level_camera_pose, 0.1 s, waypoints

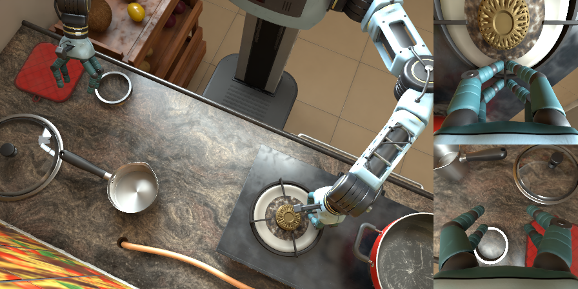R -346 899 481, -13 78 -61, -98 0 21, 66, tips 18 -42 131, 19 41 131, -19 41 131, -19 -41 131. L 293 915 138, 0 100 0, -14 0 99, 0, tips 19 7 131, 19 -9 131, -19 -9 131, -19 7 131. Camera 1041, 4 94 33, 100 -4 0
R413725370487578439402500521066t500500500i500500500m500500500r500500500 L573729284500600500486500599000t500500500i500500500m500500500r500500500

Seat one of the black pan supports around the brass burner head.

Rt500499500 L573729284500600500486500599002t500502500i500498500m500498500r500502500
